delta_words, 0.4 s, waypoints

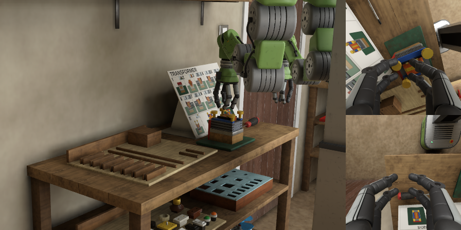R 489 401 2097, 0 100 0, -59 0 -81, 22, tips 18 -19 147, 18 19 147, -18 19 147, -18 -19 146. L 218 389 1897, -1 100 -1, 47 -1 -88, 23, tips 19 20 147, 18 -19 147, -18 -19 147, -18 19 147. Base. Camera 536, 0 22 97, 100 -2 0

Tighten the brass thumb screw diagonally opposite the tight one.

R right 0 tipaway 0 open 1t500499500i500500500m500500500r500500501 L left 1 up 1 near 1 ccw 50 open 1t500500500i500500499m500500500r500500500 B500500500
